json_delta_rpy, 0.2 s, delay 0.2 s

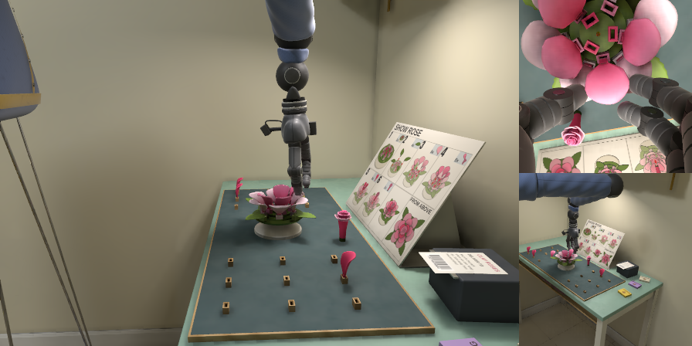R 783 -128 939, 8 0 -100, 50 87 4, 35, tips 0 -30 176, 15 32 178, -15 24 176. Base. Camera 435 -926 1174, 28 93 -23, 96 -29 -2

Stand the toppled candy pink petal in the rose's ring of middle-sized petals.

{"arm": {"position": {"x": -1.5, "y": 0.7, "z": -4.5}, "rotation": {"roll": -0.4, "pitch": -1.6, "yaw": 0.0}, "grip": 0.13}}
